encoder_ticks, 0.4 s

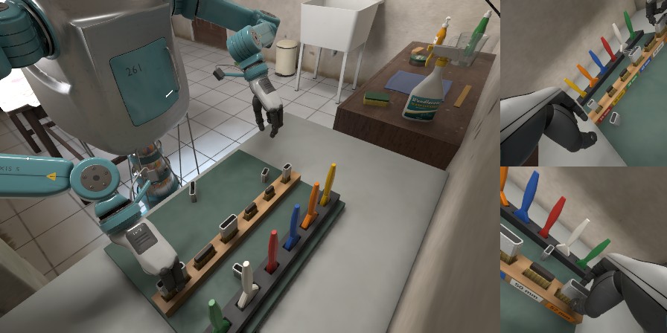R joints 86 73 -111 118 25 -56 92, 472 -372 86, 8 -1 -100, 95 -31 8, 15, tips 15 26 124, 15 68 126, 6 44 70. L joints 72 31 -77 115 40 -79 59, 474 49 158, 0 0 -100, -92 38 0, 14, tips 15 -26 124, 15 -68 125, 6 -43 74. Torso joints 328. Base. Camera 714 -502 562, -35 66 -67, 89 45 -3
3029,2881,790,3385,2335,1413,3092,15,15,26,124,15,68,126,6,44,70,2870,2399,1168,3357,2503,1154,2717,14,15,-26,124,15,-68,125,6,-43,74,328,0,0,2048

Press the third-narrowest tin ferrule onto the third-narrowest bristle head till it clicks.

3052,2899,805,3412,2370,1391,3060,16,15,25,124,15,69,126,6,44,72,2870,2399,1168,3356,2503,1154,2716,14,15,-26,124,15,-68,125,6,-44,74,328,0,0,2048
